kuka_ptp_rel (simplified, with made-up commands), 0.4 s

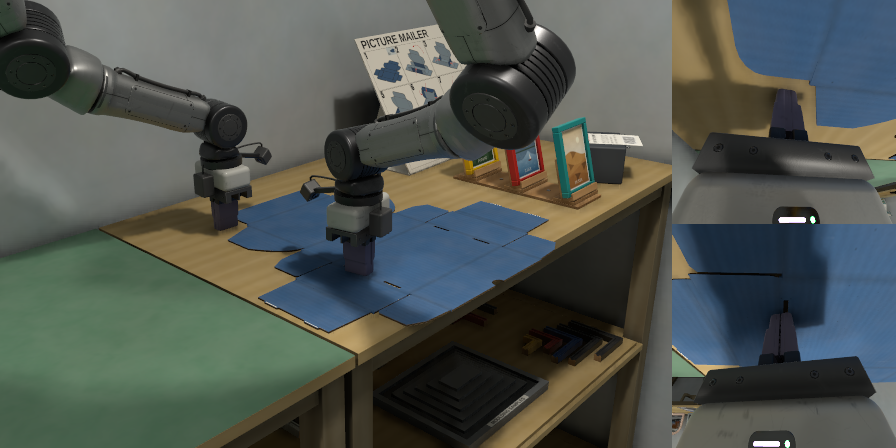R joints 21 29 -65 82 34 -69 -22, 377 -175 16, 0 0 -100, 95 -30 0, 0. L joints 33 7 -57 48 33 -67 4, 503 96 13, 0 1 -100, -54 -84 -1, 0. Torso joints 635. Base. Camera -616 -434 488, 89 26 -37, 28 -96 -2

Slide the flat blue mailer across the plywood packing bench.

R: PTP_REL {A1 -1.75, A2 3.85, A3 -0.19, A4 9.73, A5 -1.06, A6 -4.02, A7 2.83}
R: GRIP(5.0)
L: PTP_REL {A1 -4.33, A2 4.52, A3 -0.02, A4 16.76, A5 -2.38, A6 -8.69, A7 8.62}
L: GRIP(0.3)
